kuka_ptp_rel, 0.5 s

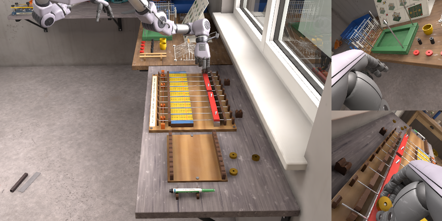R joints 35 2 39 -22 -102 141, 487 -374 49, 1 0 -100, -78 -63 -1, 20, tips 14 29 124, 22 65 126, 5 63 125, -12 42 56, -28 40 51. L joints 1 27 112 23 -75 10, 487 386 190, 0 0 -100, -100 0 0, 96, tips 15 12 123, 26 -105 124, 5 -106 125, -16 -106 122, -40 -102 103. Torso joints 571. Base. Camera -790 -1170 743, 65 54 -53, 63 -77 -1

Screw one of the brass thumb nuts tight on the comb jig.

R: PTP_REL {A1 6.64, A2 1.56, A3 -11.11, A4 7.65, A5 0.78, A6 11.68}
R: GRIP(5.7)
R: SET_thumb({thumb_x 0.4, thumb_y -3.0, thumb_z 0.7})
R: SET_index({index_x 0.0, index_y 1.2, index_z 0.3})
R: SET_middle({middle_x 0.0, middle_y 1.2, middle_z 0.5})
R: SET_ring({ring_x 0.0, ring_y -1.0, ring_z 2.7})
R: SET_little({little_x 0.0, little_y -1.0, little_z 3.2})
